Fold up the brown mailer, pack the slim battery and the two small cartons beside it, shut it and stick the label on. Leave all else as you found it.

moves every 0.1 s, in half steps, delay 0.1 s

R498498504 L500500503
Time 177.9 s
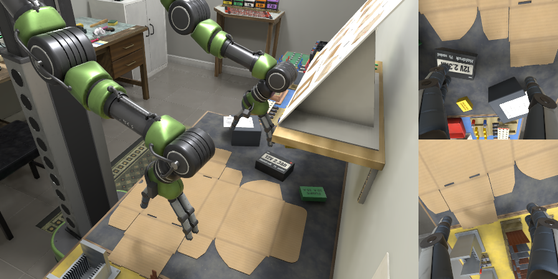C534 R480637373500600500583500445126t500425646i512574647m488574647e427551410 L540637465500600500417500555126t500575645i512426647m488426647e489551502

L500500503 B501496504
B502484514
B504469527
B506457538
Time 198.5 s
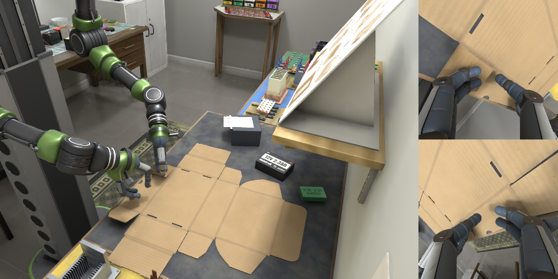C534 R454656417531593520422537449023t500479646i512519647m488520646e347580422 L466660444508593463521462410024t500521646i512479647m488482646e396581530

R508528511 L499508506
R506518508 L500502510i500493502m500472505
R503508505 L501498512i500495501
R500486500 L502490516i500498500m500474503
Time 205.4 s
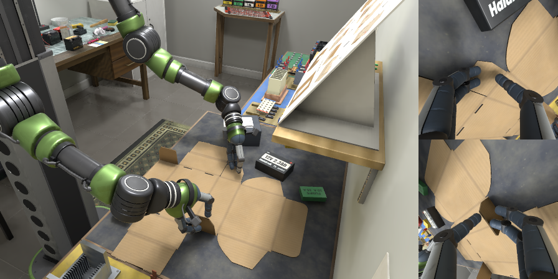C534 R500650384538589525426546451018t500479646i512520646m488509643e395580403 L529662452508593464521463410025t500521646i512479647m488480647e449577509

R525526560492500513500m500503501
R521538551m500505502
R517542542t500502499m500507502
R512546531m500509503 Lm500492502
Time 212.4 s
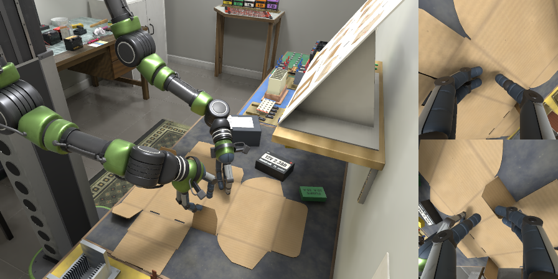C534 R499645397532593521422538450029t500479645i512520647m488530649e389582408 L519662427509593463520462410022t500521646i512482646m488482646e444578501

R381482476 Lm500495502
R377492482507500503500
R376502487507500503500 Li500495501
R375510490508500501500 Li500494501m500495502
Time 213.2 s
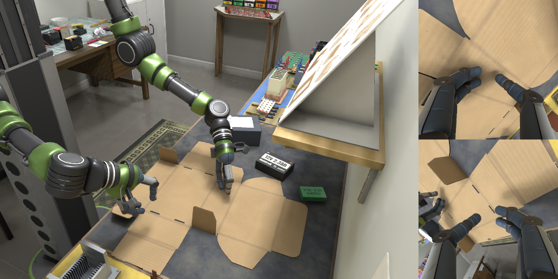C534 R460643391531591528422542454025t500479645i512520647m488520647e363583421 L519662427509593463520462410023t500521646i512481646m488481646e444578501

R419554506 Lm500494502
R447548508504500502500 Li500494502m500493502
hold
hold
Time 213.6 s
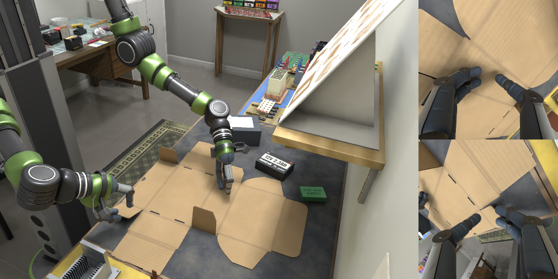C534 R446650391531590531421543455025t500479645i512520647m488520647e359582428 L519662427509593463520462410023t500521646i512480646m488481646e444577501

hold
hold
Lm500493502
R500506503
R500524503 L497514502i500494502m500492502
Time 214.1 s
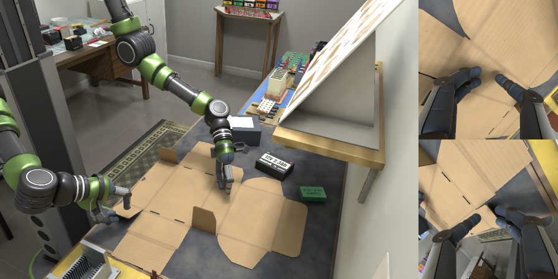C534 R445652391530590532421542455025t500479645i512520647m488520647e359582428 L519662427509593463520462410024t500521646i512480646m488481647e444577501

R501542504 L497518502
R506542515502500499500
R512528528503500500500 Lm500492502
R514506534503500500500 L497518502i500493502
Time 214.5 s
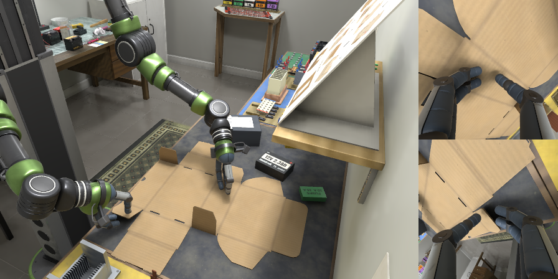C534 R445657392531590532421543456025t500479645i512520647m488520647e360582427 L519662427509593463520462410023t500521646i512481646m488481646e444577501

R515488536 Lm500491502
R516476537
R519472541 Li500492503
R519470545497500500500 Lm500490503
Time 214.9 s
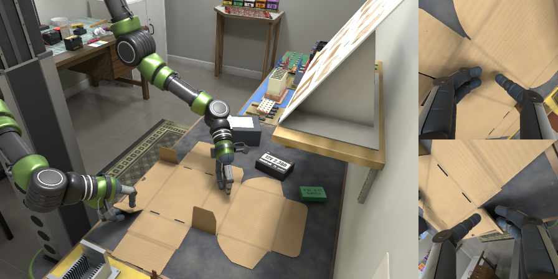C534 R447655397530589533421543456025t500479645i512520647m488520647e358582427 L519662427509593463520462410023t500521646i512481646m488481645e445577501

R519470548
R521474554494500499500m500499499 Li500492504
R523480557492500499500 Lm500490504
R526490565486500498500 Lm500489504
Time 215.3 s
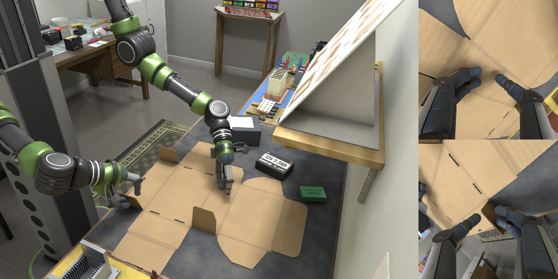C534 R450651405530590531421542455025t500479645i512520647m488521647e353581428 L519662427509593463520462410023t500521646i512481646m488481646e445577501

R527500569482498498500 Li500492504
R527512569482498498500
R525524563486500498500 Li500491503
R522534553492500499500m500498500
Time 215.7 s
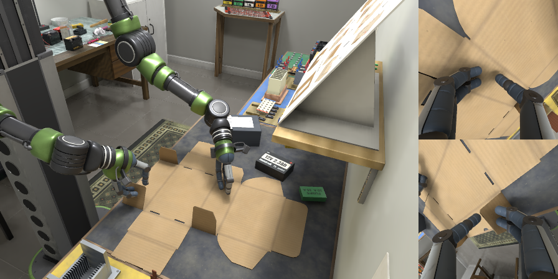C534 R454651415531592523422538450025t500479645i512520647m488521646e347580424 L519662427509593464520462410023t500521646i512481647m488481646e445577501

R518540543m500497500 Li500491503m500488503
R514544534
R511542526
R508536519
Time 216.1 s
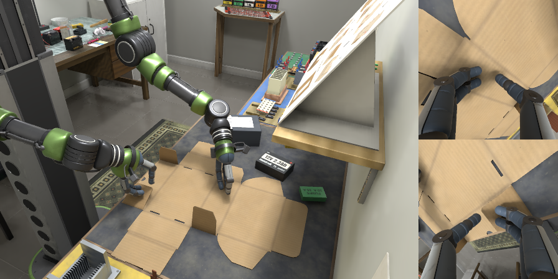C534 R456657421531593520422538449024t500479645i512520647m488519646e347581420 L519662427509593464520462410024t500521646i512480647m488481646e445577501

R506528513
Rm500501500 Li500490503
Lm500487503
R502508503
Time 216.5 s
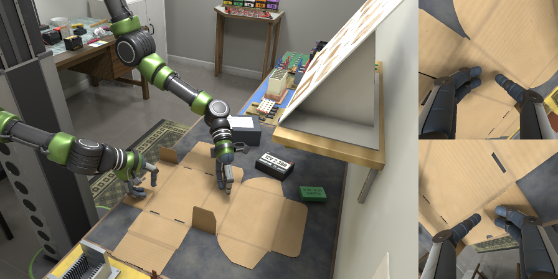C534 R457660422532593521422538450023t500479645i512520647m488517646e349581419 L519662427509593463520462410024t500521646i512480647m488480647e445577501

Rm500502501
Rm500503501
R502506503
R502496499m500504502
R501476494m500505502
R503448480 L496512505
R507420468 L496496505m500487503
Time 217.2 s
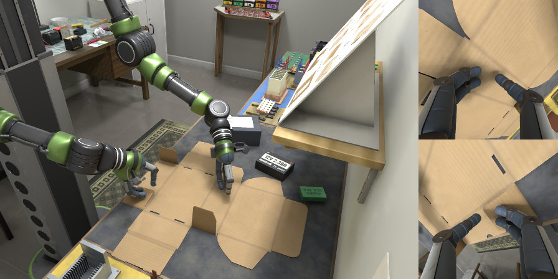C534 R457658422532593521422538450025t500479645i512520647m488520647e349581419 L519662427509593463520462410024t500521646i512480647m488480646e445577501

R522422465 L502484516
R545446471m500500499 L512474541
R573478478m500498499 L526472572i500495501
R598500483500500500500 L540476599498500501500i500505498m500504499
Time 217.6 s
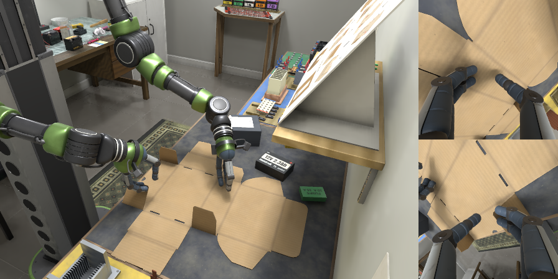C534 R462647416532593521422538450025t500479645i512520647m488522647e349581421 L519659430508593463520462410034t500521646i512472649m488469649e443578503

R617512481 L550490616i500508498m500510498
R625518480502500499500 L553508627i500508498m500511498
R630520479 L550520619m500507498
R627522479500500500500 L540526602i500502499
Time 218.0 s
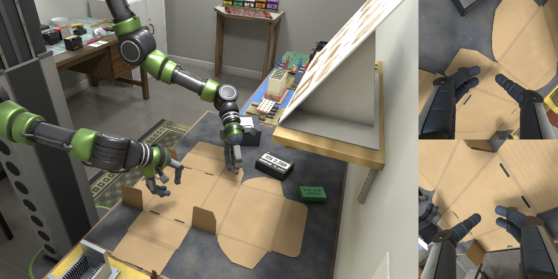C534 R480649413532592521423538450025t500479645i512520647m488520646e366584416 L527658447508592463520462410026t500521646i512479647m488478648e444578508

R626526477 L527524574
R622534475
R609538474498502501500 L505510521
R588540479
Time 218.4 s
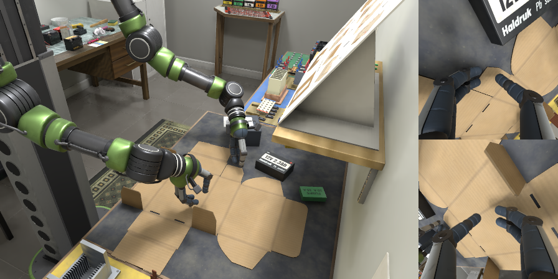C534 R500654409531592522422538450025t500479645i512520647m488520646e387582411 L532660458508592463520462410024t500521646i512480647m488480647e449577511

R561540486
R533538494497500500500
R512536499
R501534502
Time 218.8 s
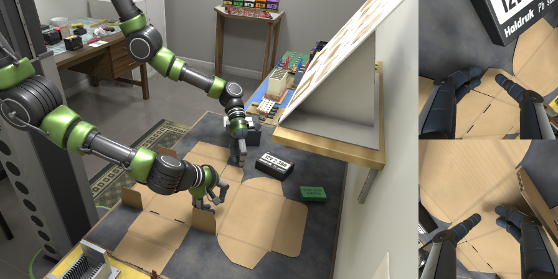C534 R510660406531593521422537450025t500479645i512520647m488520646e403578407 L532661459508593463520462410024t500521646i512480647m488480647e449577511

R500528503
hold
R498516504
Ri500504501m500503502
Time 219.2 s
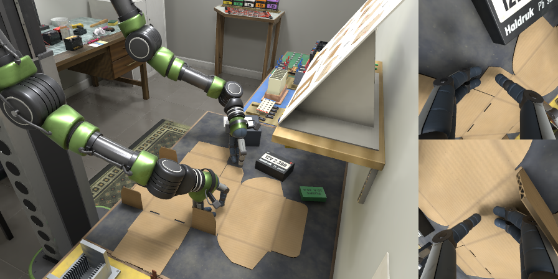C534 R510663405532593520422538450022t500479645i512517645m488517645e406577407 L531661459508592463520462410024t500521646i512480647m488480647e449577511

Ri500505502
Ri500506502m500505503
Ri500507503m500506503
hold
Ri500508503m500507503 L501508502
Ri500508504m500508504 L502516503
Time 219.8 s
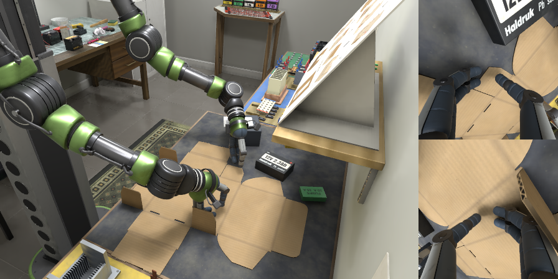C534 R510663405531593520422537450021t500479645i512517645m488517645e406577406 L531661459508592463520462410024t500521646i512480647m488480647e450577511

Ri500509504 L500520500
Ri500509504m500509504 L501518494
Ri500510504 L498514490
R498516504m500509503 L496508483
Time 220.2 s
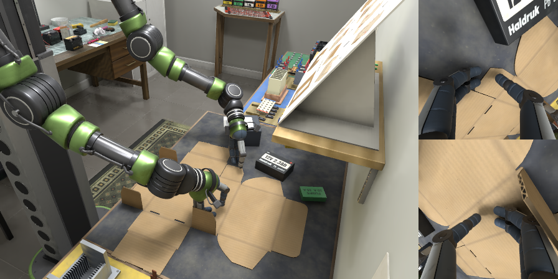C534 R510662406531593520422537450022t500479645i512518646m488518646e406577406 L531663458508592463520462410024t500521646i512480647m488480647e451576510

Ri500510503m500510503 L494506485
Ri500511503m500510503
Rm500510504 L494506495m500503500
L495500496m500505500
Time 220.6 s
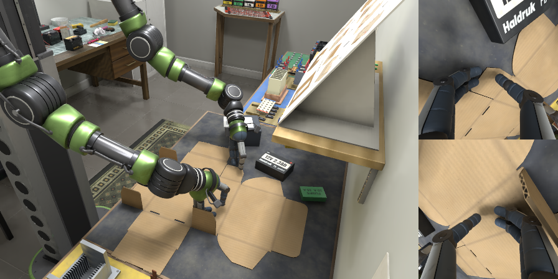C534 R510662406531593520422537450023t500479645i512519646m488519646e407577406 L531662457509593463520462410026t500521646i512480646m488476647e451576510

Rm500510504 L494492495m500506500
Ri500511503 L494484495m500507499
L495476493m500509498
L494472492496498501500m500512497
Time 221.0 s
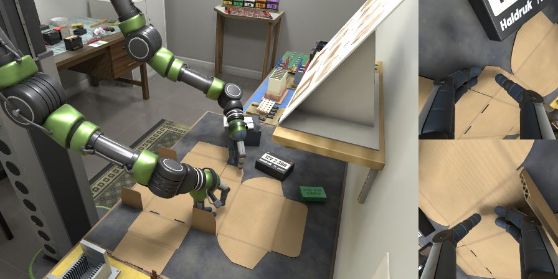C534 R510662406531593520422537450023t500479645i512519646m488519646e407577406 L530661456508593463520462409027t500521646i512480646m488473648e449577510

Rm500511504 L494466487492498499500m500513497
Ri500512504 L490464482484498499500m500515496
L487462478478500496500m500516496
L483466473473500497500m500518495
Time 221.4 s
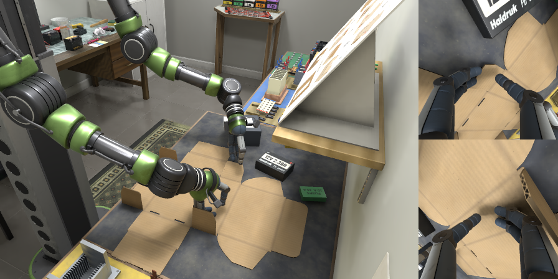C534 R510662406531593520422537450024t500479645i512519646m488519646e407577406 L530655455510592461520460411028t500521646i512480646m488472648e445578511

Rm500511503 L485474472476500497500m500520494
L488490476m500521494
Rm500511503 Lm500515497
Ri500512503 Lm500496502
